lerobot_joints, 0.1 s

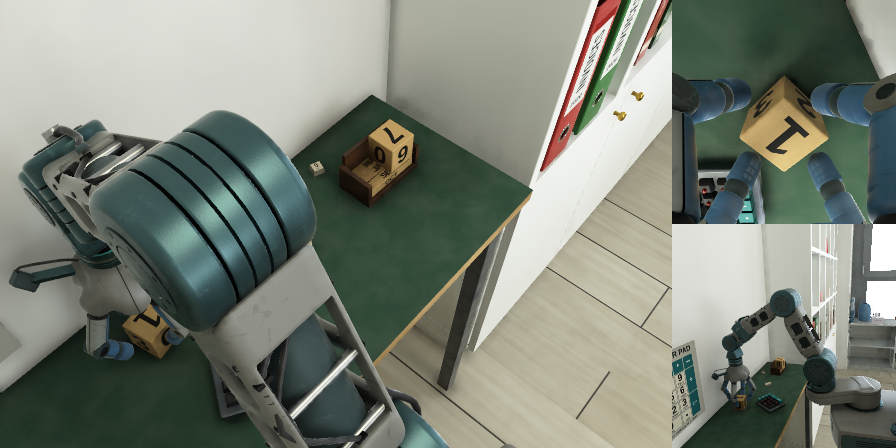R joints -20 26 21 111 0 49 77, 577 19 50, -1 0 -100, 12 -99 0, 67, tips 0 -45 158, 40 0 158, 0 41 157, -40 0 158. Torso joints 489. Camera 145 165 765, 37 -45 -81, -79 -61 -3
{"j1.pos": -19.6, "j2.pos": 25.6, "j3.pos": 20.5, "j4.pos": 110.9, "j5.pos": -0.2, "j6.pos": 48.9, "j7.pos": 77.2, "grip.pos": 42, "thumb_x.pos": 0.0, "thumb_y.pos": -45.3, "thumb_z.pos": 158.2, "index_x.pos": 40.1, "index_y.pos": 0.0, "index_z.pos": 157.6, "middle_x.pos": 0.0, "middle_y.pos": 40.8, "middle_z.pos": 157.5, "ring_x.pos": -39.9, "ring_y.pos": 0.0, "ring_z.pos": 157.8, "t1.pos": 489.1}

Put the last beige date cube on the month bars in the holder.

{"j1.pos": -19.7, "j2.pos": 25.6, "j3.pos": 20.5, "j4.pos": 110.9, "j5.pos": -0.1, "j6.pos": 48.9, "j7.pos": 77.2, "grip.pos": 53, "thumb_x.pos": 0.0, "thumb_y.pos": -65.3, "thumb_z.pos": 159.2, "index_x.pos": 36.7, "index_y.pos": 0.0, "index_z.pos": 158.4, "middle_x.pos": 0.0, "middle_y.pos": 40.7, "middle_z.pos": 157.5, "ring_x.pos": -36.4, "ring_y.pos": 0.0, "ring_z.pos": 158.6, "t1.pos": 489.1}
